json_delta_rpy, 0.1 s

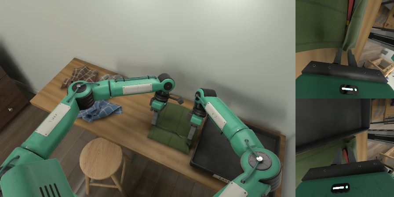R 614 -184 48, -51 -1 -86, -86 -1 51, 19. L 609 2 50, -50 -1 -86, -86 0 50, 19. Base. Camera 133 -191 927, 53 26 -80, 44 -90 0

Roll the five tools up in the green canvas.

{"right": {"position": {"x": 9.1, "y": 0.2, "z": 1.5}, "rotation": {"roll": 0.2, "pitch": -2.9, "yaw": 0.0}}, "left": {"position": {"x": 8.1, "y": 0.3, "z": 1.4}, "rotation": {"roll": 0.1, "pitch": -2.5, "yaw": 0.0}}}
